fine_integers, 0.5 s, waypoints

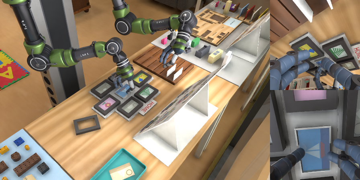R 410 -5 38, -5 -1 -100, -100 2 5, 42, tips 0 -26 145, 12 39 147, -12 27 147. L 508 199 131, -34 -37 -86, 74 -67 0, 19, tips 0 19 146, 12 -17 147, -12 -17 146. Base. Camera 924 -625 839, -41 57 -71, 79 61 4
40958,-466,3817,21680,-22148,-524,4150,0,-2562,14529,1152,3909,14666,-1151,2688,14666,50794,19928,13140,26025,11492,-6993,1908,0,1910,14566,1151,-1727,14668,-1152,-1689,14644,0,0,0

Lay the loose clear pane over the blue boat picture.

40927,-494,3838,21682,-22141,-527,4515,0,-2846,14547,1151,4159,14666,-1152,2914,14686,50779,19909,13158,26028,11493,-6986,1966,0,1902,14570,1152,-1674,14630,-1151,-1637,14607,0,-3,2
